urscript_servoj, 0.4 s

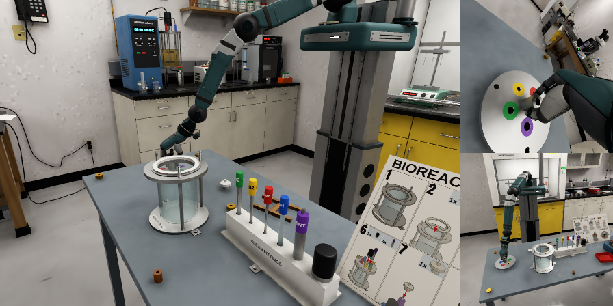R joints 22 103 53 -13 -6, 636 -221 42, -2 -6 -100, 95 -30 0, 13, tips 15 26 124, 17 65 125, 7 44 63. Torso joints 968. Base. Camera 866 817 478, -40 -85 -35, -90 43 1
servoj([0.3852, 1.7970, 0.9194, -0.2262, -0.0988])
rq_move(219)
set_thumb([0.015, 0.026, 0.124])
set_index([0.017, 0.065, 0.125])
set_middle([0.007, 0.044, 0.063])
set_torso([0.968])
set_base([0.000, 0.000, 0.0000])

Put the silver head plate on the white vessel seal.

servoj([0.4009, 1.7884, 0.9476, -0.2504, 0.1669])
rq_move(255)
set_thumb([0.018, 0.047, 0.117])
set_index([0.019, 0.044, 0.118])
set_middle([0.007, 0.045, 0.063])
